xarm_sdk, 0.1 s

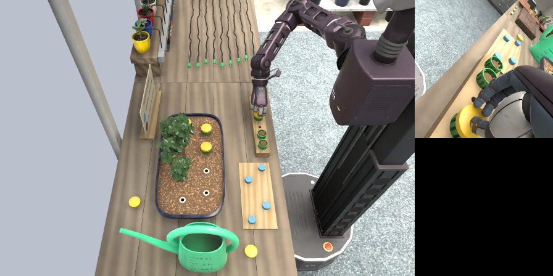R 310 -181 79, 1 0 -100, 1 100 0, 9, tips 13 31 102, 20 55 106, 5 51 103, -8 34 55, -18 33 50. Base. Camera 533 684 1060, 0 -60 -80, -100 1 -1
arm.set_servo_cartesian([310.3, -180.6, 79.4, 179.8, 0.4, 179.6])
arm.set_gripper_position(100)
arm.move_thumb(13.5, 31.2, 101.9)
arm.move_index(20.1, 55.2, 105.8)
arm.move_middle(5.3, 51.3, 103.4)
arm.move_ring(-8.3, 33.6, 55.4)
arm.move_little(-18.1, 33.0, 49.8)
base.move(0.0, 0.0, 0.0)

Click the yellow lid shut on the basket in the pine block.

arm.set_servo_cartesian([309.4, -181.4, 72.1, 179.7, 0.0, 179.7])
arm.set_gripper_position(288)
arm.move_thumb(11.5, 15.7, 105.9)
arm.move_index(19.9, 54.1, 105.6)
arm.move_middle(5.4, 58.2, 106.5)
arm.move_ring(-8.4, 33.6, 54.7)
arm.move_little(-17.9, 33.2, 49.3)
base.move(0.0, 0.2, 0.0)
